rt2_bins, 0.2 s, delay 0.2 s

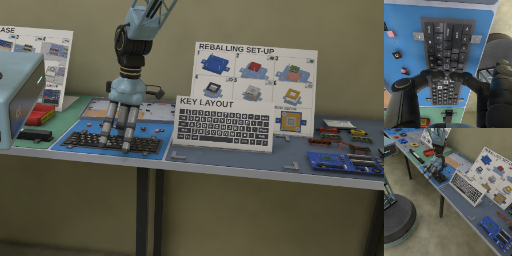R 354 440 34, -8 1 -100, -26 -96 1, 9, tips 0 -19 158, 30 113 167, 0 13 160, -30 126 156. Camera 330 -729 501, 18 92 -35, 98 -17 6

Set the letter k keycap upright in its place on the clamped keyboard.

0 129 128 124 128 129 129 255 128 128 128 128 128 128 128 128 128 128 128 128
